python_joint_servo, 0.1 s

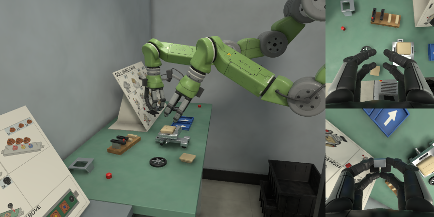R joints -14 38 29 31 138 122 12, 645 -59 908, 0 -1 -100, -77 64 0, 22, tips 18 -19 147, 18 20 146, -18 6 142, -18 -6 142. L joints -10 -41 73 87 30 -111 136, 490 157 958, 47 3 -88, 4 -100 -2, 15, tips 18 16 147, 18 -15 147, -18 -15 147, -18 16 147. Torso joints 730. Base. Camera 233 976 1245, 32 -90 -29, -94 -34 -1
right.servo_j([-0.243, 0.670, 0.500, 0.549, 2.400, 2.133, 0.202])
right.gripper.move(0.022)
right.move_thumb(0.018, -0.019, 0.147)
right.move_index(0.018, 0.020, 0.146)
right.move_middle(-0.018, 0.006, 0.142)
right.move_ring(-0.018, -0.006, 0.142)
left.servo_j([-0.167, -0.720, 1.280, 1.510, 0.519, -1.942, 2.372])
left.gripper.move(0.015)
left.move_thumb(0.018, 0.016, 0.147)
left.move_index(0.018, -0.015, 0.147)
left.move_middle(-0.018, -0.015, 0.147)
left.move_ring(-0.018, 0.016, 0.147)
torso.move(0.730)
base.move(0.000, 0.000, 0.000)

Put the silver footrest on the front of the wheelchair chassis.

right.servo_j([-0.333, 0.750, 0.367, 0.579, 2.425, 2.089, 0.658])
right.gripper.move(0.008)
right.move_thumb(0.018, -0.004, 0.140)
right.move_index(0.018, 0.000, 0.139)
right.move_middle(-0.018, 0.000, 0.139)
right.move_ring(-0.018, 0.000, 0.139)
left.servo_j([-0.405, -0.759, 1.087, 1.619, 0.187, -1.593, 2.464])
left.move_index(0.018, -0.016, 0.147)
left.move_middle(-0.018, -0.016, 0.147)
